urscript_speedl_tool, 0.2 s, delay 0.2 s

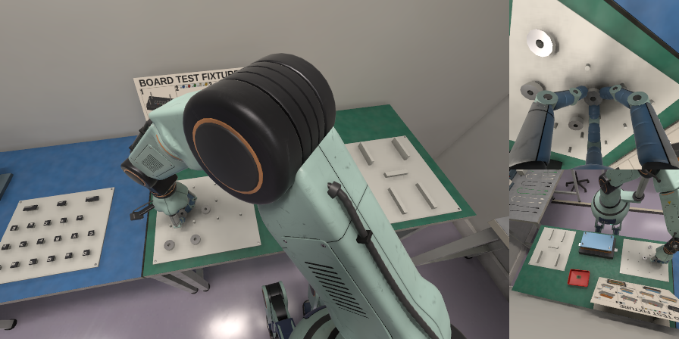R -219 623 263, 1 100 -1, -17 1 99, 20, tips 0 -19 145, 14 9 144, -15 9 144. Base. Head -10 56. Camera 643, 0 83 56, 100 0 0

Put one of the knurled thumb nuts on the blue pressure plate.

speedl(in_tool([-0.011, -0.002, -0.117, -0.01, 0.00, -0.78]), a=5)
rq_move(246)
set_thumb([0.000, 0.000, 0.000])
set_index([0.000, 0.000, 0.000])
set_middle([0.000, 0.000, 0.000])
set_base([0.000, 0.000, 0.00])
set_head([0.00, 0.00])
